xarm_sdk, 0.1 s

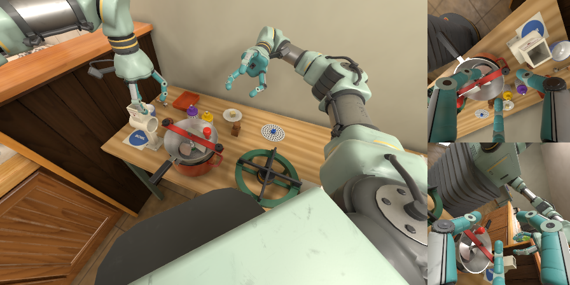R 437 -274 354, -59 79 -17, 64 59 50, 71, tips 0 -43 147, 37 22 147, -38 22 147. L 546 -5 298, 0 0 -100, 81 58 0, 71, tips 0 44 147, 38 -22 147, -37 -22 146. Base. Head -24 52. Camera 96 -32 599, 56 -25 -79, -41 -91 0
right.set_servo_cartesian([436.6, -273.8, 353.9, 108.4, -58.3, -158.7])
right.set_gripper_position(422)
right.move_thumb(0.0, -43.3, 146.6)
right.move_index(37.4, 21.7, 146.7)
right.move_middle(-37.6, 21.6, 146.9)
left.set_servo_cartesian([546.4, -5.1, 297.8, -179.8, 0.0, 125.6])
left.set_gripper_position(424)
left.move_thumb(0.0, 43.5, 146.6)
left.move_index(37.7, -21.5, 146.9)
left.move_middle(-37.4, -21.8, 146.4)
base.move(0.0, 0.0, 0.0)
head.move(-24.0, 51.9)

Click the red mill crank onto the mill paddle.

right.set_servo_cartesian([436.4, -274.2, 353.9, 108.3, -58.3, -158.7])
right.set_gripper_position(423)
right.move_thumb(0.0, -43.1, 146.3)
right.move_index(37.6, 21.3, 146.7)
right.move_middle(-38.2, 22.2, 146.7)
left.set_servo_cartesian([552.2, 2.3, 300.3, -180.0, 0.0, 125.8])
left.set_gripper_position(427)
left.move_thumb(0.0, 43.7, 146.6)
left.move_index(38.0, -21.6, 146.9)
left.move_middle(-38.1, -22.1, 146.4)
base.move(0.2, 0.1, 0.0)
